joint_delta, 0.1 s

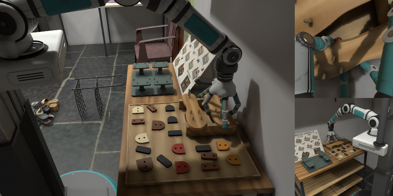R joints 10 72 58 0 50 -9, 735 -116 871, 0 -1 -100, 100 0 0, 72, tips 0 -45 146, 108 -35 134, 25 35 146, -25 37 146, -107 -35 134. Torso joints 815. Base. Camera 297 -762 1442, 17 81 -56, 97 -24 -4

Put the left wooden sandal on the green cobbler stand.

R500485510500505500485t500519495i495501504m492487496r508485496l506502504 B500500500
